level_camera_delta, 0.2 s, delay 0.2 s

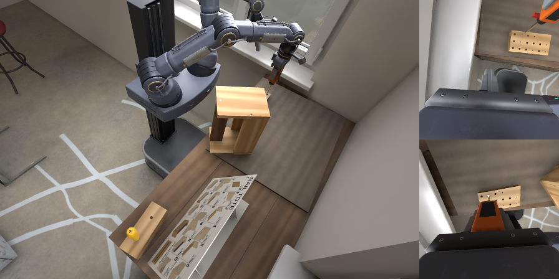R 396 757 877, -2 100 1, -62 0 -78, 42. L 334 757 1080, 28 94 -19, -54 -1 -84, 0. Base. Camera 970, 8 84 53, 100 -9 0

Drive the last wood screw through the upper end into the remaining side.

R501498500500500500490 L500500500 B500500500
